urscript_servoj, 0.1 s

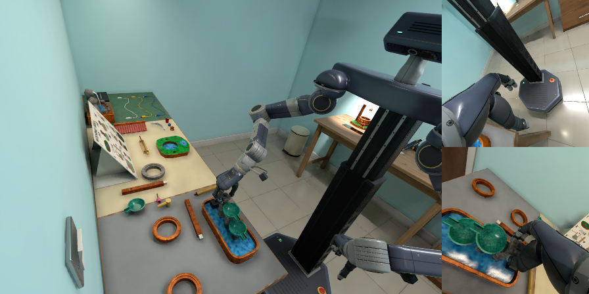R joints 60 55 -106 99 21 -58 59, 502 -192 129, 2 0 -100, 100 -1 2, 27, tips 16 25 124, 23 67 125, 6 67 125, -10 42 57, -22 41 52. L joints 66 57 -101 97 91 -100 -111, 293 214 151, -2 0 -100, 85 52 -1, 80, tips 15 1 124, 24 -94 126, 7 -94 126, -10 -40 66, -21 -39 59. Torso joints 691. Base. Camera 904 294 789, -48 -69 -55, -86 49 14
servoj([1.0403, 0.9641, -1.8522, 1.7204, 0.3605, -1.0150, 1.0265]) # right
rq_move(183) # right
set_thumb([0.016, 0.025, 0.124]) # right
set_index([0.023, 0.067, 0.125]) # right
set_middle([0.006, 0.067, 0.125]) # right
set_ring([-0.010, 0.042, 0.057]) # right
set_little([-0.022, 0.041, 0.052]) # right
servoj([1.1454, 0.9995, -1.7565, 1.6951, 1.5857, -1.7406, -1.9303]) # left
rq_move(42) # left
set_thumb([0.015, 0.001, 0.124]) # left
set_index([0.024, -0.094, 0.126]) # left
set_middle([0.007, -0.094, 0.126]) # left
set_ring([-0.010, -0.040, 0.066]) # left
set_little([-0.021, -0.039, 0.059]) # left
set_torso([0.691])
set_base([0.000, 0.000, 0.0000])

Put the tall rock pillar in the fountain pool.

servoj([1.0404, 0.9502, -1.8628, 1.7027, 0.3482, -1.0022, 1.0278]) # right
rq_move(222) # right
set_thumb([0.016, 0.032, 0.123]) # right
set_index([0.023, 0.062, 0.124]) # right
set_middle([0.006, 0.065, 0.125]) # right
set_little([-0.021, 0.041, 0.053]) # right
servoj([1.1433, 0.9998, -1.7550, 1.6933, 1.5868, -1.7413, -1.9303]) # left
set_index([0.024, -0.093, 0.126]) # left
